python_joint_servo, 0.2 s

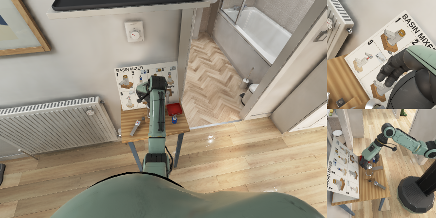R joints 29 26 92 18 -85 -32, 668 -236 1050, 1 -5 -100, 99 10 0, 66, tips 20 13 148, 31 98 150, 8 99 150, -13 48 79. Torso joints 785. Camera 95 -37 1758, 53 -30 -80, -49 -87 0
arm.servo_j([0.504, 0.456, 1.609, 0.319, -1.491, -0.555])
arm.gripper.move(0.066)
arm.move_thumb(0.020, 0.013, 0.148)
arm.move_index(0.031, 0.098, 0.150)
arm.move_middle(0.008, 0.099, 0.150)
arm.move_ring(-0.013, 0.048, 0.079)
torso.move(0.785)

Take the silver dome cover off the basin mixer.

arm.servo_j([0.541, 0.480, 1.525, 0.319, -1.444, -0.514])
arm.gripper.move(0.067)
arm.move_thumb(0.020, 0.014, 0.148)
